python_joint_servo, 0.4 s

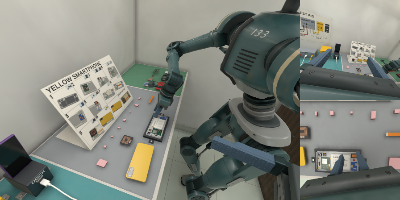R joints 61 30 -95 116 -141 84 92, 381 -74 53, 32 -1 -95, -2 -100 0, 37. L joints -18 29 66 124 -70 75 -38, 334 427 369, 86 -50 -7, -50 -86 5, 110. Torso joints 408. Base. Camera 412 519 546, 1 -82 -58, -100 -5 6
right.servo_j([1.058, 0.529, -1.664, 2.024, -2.453, 1.470, 1.606])
right.gripper.move(0.037)
left.servo_j([-0.312, 0.514, 1.151, 2.158, -1.220, 1.308, -0.665])
left.gripper.move(0.110)
torso.move(0.408)
base.move(0.000, 0.000, 0.000)

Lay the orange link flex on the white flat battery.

right.servo_j([1.113, 0.698, -1.702, 2.083, -2.409, 1.284, 1.274])
